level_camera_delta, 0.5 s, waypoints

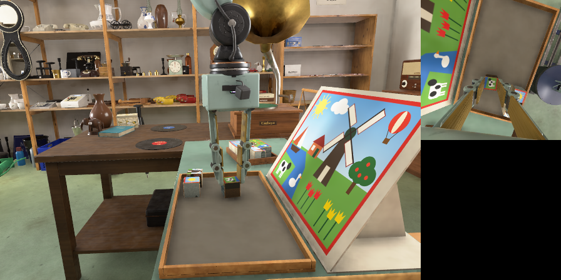R 43 240 638, 0 100 0, -98 0 -18, 39. Camera 307, -1 24 97, 100 3 0

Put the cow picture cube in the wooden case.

R513467532501446501462
